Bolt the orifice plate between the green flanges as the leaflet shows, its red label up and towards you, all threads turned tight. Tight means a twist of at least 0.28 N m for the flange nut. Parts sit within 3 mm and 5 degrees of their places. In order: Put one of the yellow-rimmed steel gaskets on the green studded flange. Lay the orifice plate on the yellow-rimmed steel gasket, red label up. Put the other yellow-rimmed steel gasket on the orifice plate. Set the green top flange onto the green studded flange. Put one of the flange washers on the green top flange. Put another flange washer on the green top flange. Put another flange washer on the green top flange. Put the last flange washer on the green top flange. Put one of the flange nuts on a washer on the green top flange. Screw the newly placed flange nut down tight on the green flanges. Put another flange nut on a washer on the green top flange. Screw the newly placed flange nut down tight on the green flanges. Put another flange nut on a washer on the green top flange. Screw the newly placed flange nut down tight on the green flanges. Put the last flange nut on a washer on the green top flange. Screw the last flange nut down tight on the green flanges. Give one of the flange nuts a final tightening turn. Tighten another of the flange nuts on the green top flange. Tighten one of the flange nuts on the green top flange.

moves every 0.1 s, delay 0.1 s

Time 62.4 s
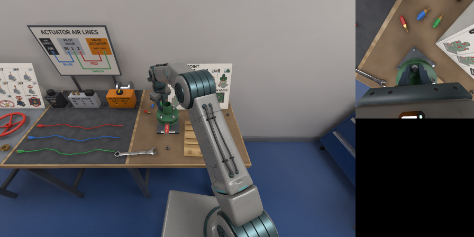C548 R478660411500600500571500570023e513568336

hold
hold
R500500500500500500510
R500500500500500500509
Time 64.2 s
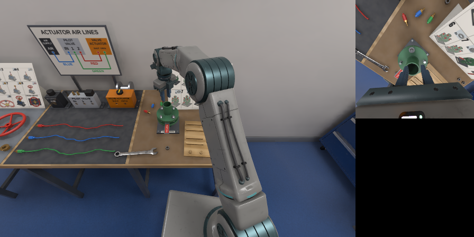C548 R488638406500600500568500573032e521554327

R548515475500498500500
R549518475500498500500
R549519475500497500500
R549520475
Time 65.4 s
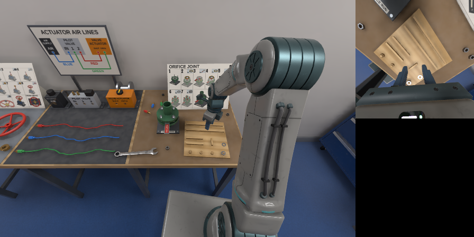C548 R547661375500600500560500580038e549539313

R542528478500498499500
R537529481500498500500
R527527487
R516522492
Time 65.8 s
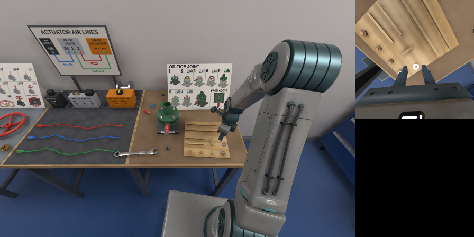C548 R565673366500600500558500582038e558541316

R506513497
hold
R500500500
hold
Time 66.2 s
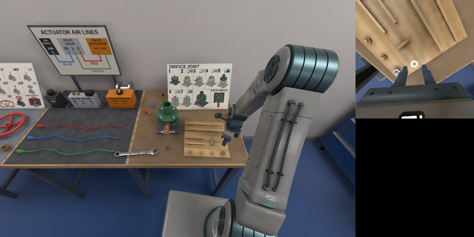C548 R569680364500600500558500582038e561544319

hold
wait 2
R500501500500500500497
R500503500
R499505500500500500497
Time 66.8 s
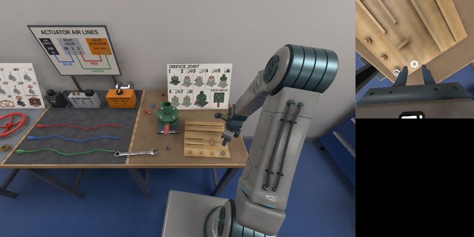C548 R569680364500600500558500582035e561544319

R499506500
R499506500
R499506500
R499506500
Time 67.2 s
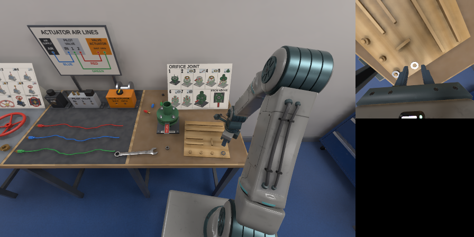C548 R568682364500600500558500582034e561546320

R500506500
R500506500500500500497
R500506500
R500506500
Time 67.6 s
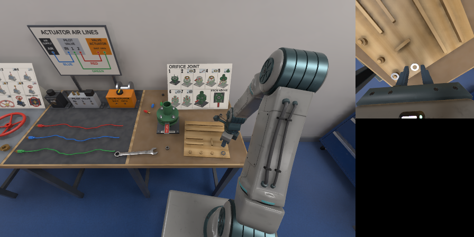C548 R568685363500600500557500582031e562547322

R500505500
R500504500
hold
R500501500
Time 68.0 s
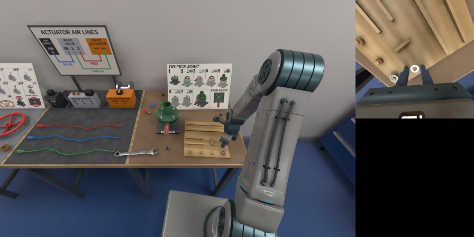C548 R568687363500600500558500582031e562549324

R500501500
R500502500
R500502500
hold
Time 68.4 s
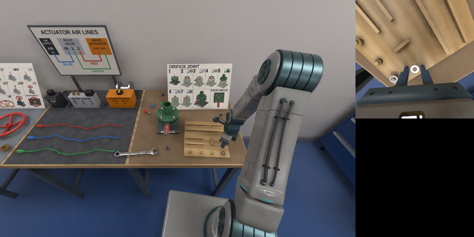C548 R568687364500600500558500582031e562549324

R500500500
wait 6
R500499500
hold
hold
hold
R500500500500500500497
hold
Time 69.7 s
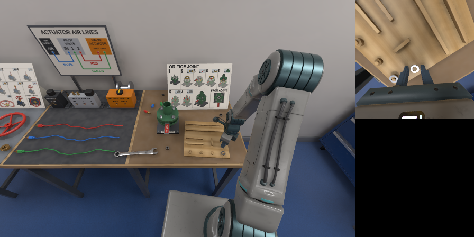C548 R568687364500600500558500582031e562549324

hold
R500500500500500500497
hold
R500500500500500500497
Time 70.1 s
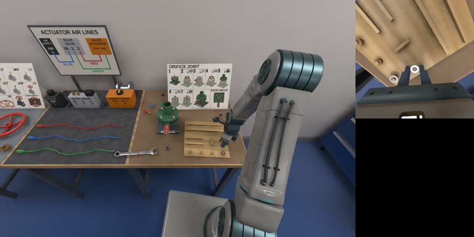C548 R568687364500600500558500582025e562549324

hold
R500500500500500500497
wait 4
R499490500
R496479501500501500500
R486472503500508500500
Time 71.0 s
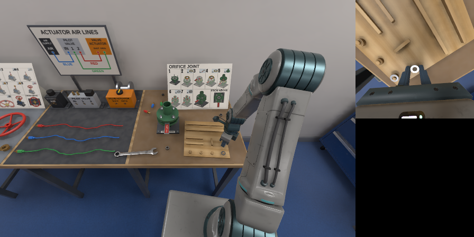C549 R568684364500600500558500582023e562548323

R476470507500516500500
R465469511499522500500
R459467514499526500500
R455468514500528500500
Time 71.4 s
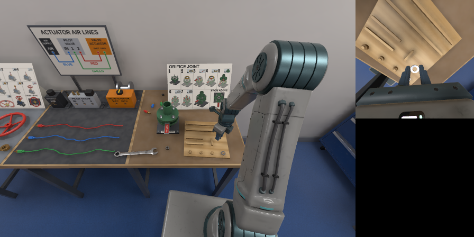C548 R557672367500600500576500565023e553541317

R454469515500528500500
R453470515500527500500
R453471516500527500500
R453471515500528500500
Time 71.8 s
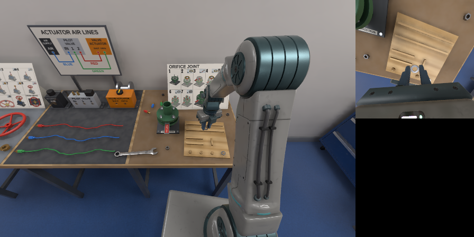C548 R537659374500600500595500530023e540537311

R453472515499528500500
R452473515500528500500
R451474516500527500500
R451475516500527500500
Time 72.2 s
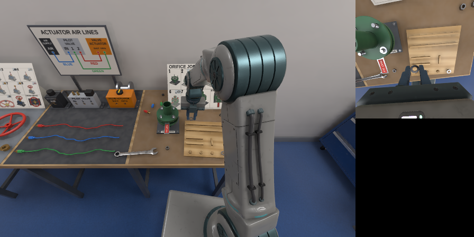C548 R517647380501600500600499490023e529537309

R450478516500528501500
R449482517500528501500
R450486517500527500500
R454494515500524500500
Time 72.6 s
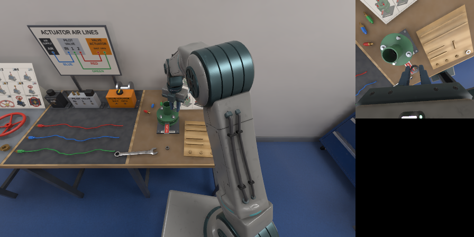C548 R496638388500600500588500452023e519540310

R461502512500520500500
R471512510500515500500
R479519507500510501500
R487524504
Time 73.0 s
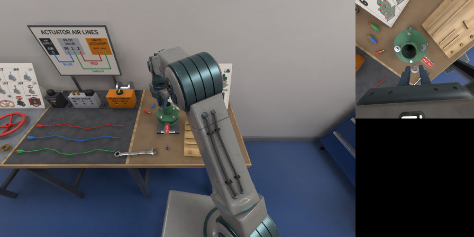C548 R481640392501600499572499431023e509547315

R494523502501501500500
R498515501
hold
hold
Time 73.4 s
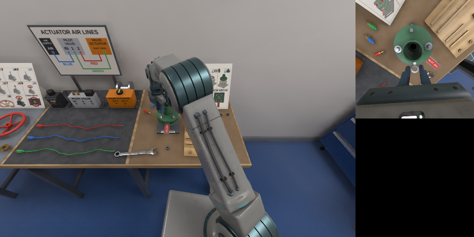C548 R479648393501600500570499429023e506551318

hold
hold
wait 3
R500509500e495504501
R500518500
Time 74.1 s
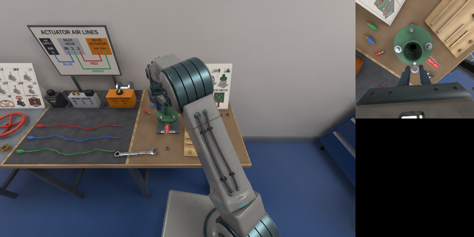C548 R479648393500600500571500429023e506551318

R500521500
R500518500
R501513500
R500510500
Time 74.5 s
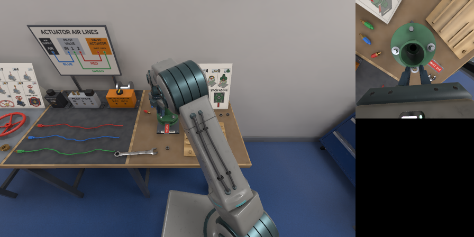C548 R479655393500600500571500429023e504554319

R500507500
R500507500
R500507500
R501507500
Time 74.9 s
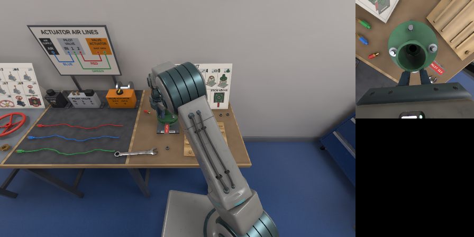C548 R479659393500600500571500429023e503556321

R501504500
hold
hold
hold
R500500500500500500490
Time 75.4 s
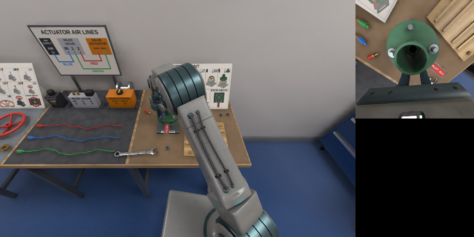C548 R479661393500600500571500429024e503556321

R500500500500500500490
R500499500500500500490
hold
hold
R500500500500500500510
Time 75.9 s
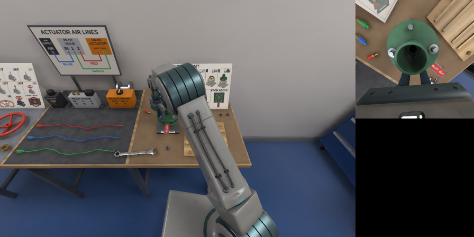C548 R479661393500600500571500429023e503556321

R500500500500500500509
hold
hold
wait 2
R499490499
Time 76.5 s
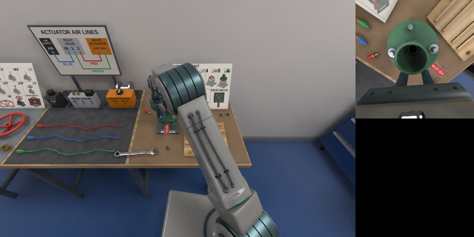C548 R479661393500600500571500429032e503556321

R499480496
R499474491
R501474487
R508478485
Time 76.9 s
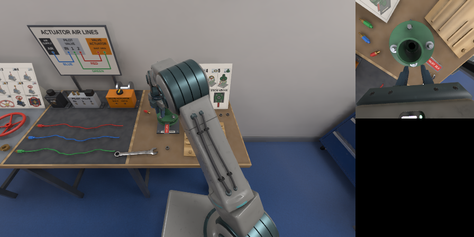C548 R478653391500600500571500429032e504553318

R519482484
R533488484
R544494483
R550501482
